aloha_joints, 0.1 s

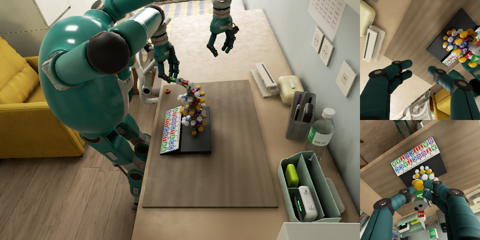R joints 118 63 -85 126 108 -80 22, 350 -109 1060, 9 -1 -100, 44 90 3, 10, tips 0 -15 145, 12 13 147, -12 12 146. L joints 120 21 -92 46 -65 97 -98, 547 -3 1094, -2 9 -100, -83 -56 -3, 30, tips 0 24 146, 12 -23 147, -12 -23 146. Torso joints 478. Base. Camera 498 -885 1588, -13 71 -69, 99 6 -13
[2.098, 0.370, -1.601, 0.804, -1.140, 1.685, -1.708, 0.24, 0.000, 0.024, 0.146, 0.012, -0.023, 0.147, -0.012, -0.023, 0.146, 2.051, 1.094, -1.483, 2.196, 1.877, -1.394, 0.385, 0.08, 0.000, -0.015, 0.145, 0.012, 0.013, 0.147, -0.012, 0.012, 0.146, 0.478, 0.000, 0.000, 0.000]

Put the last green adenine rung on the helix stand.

[2.101, 0.385, -1.599, 0.830, -1.140, 1.681, -1.705, 0.24, 0.000, 0.025, 0.146, 0.012, -0.024, 0.147, -0.012, -0.024, 0.146, 2.057, 1.096, -1.480, 2.198, 1.879, -1.397, 0.388, 0.00, 0.000, -0.001, 0.139, 0.012, -0.003, 0.140, -0.012, 0.002, 0.142, 0.477, 0.000, 0.000, 0.000]
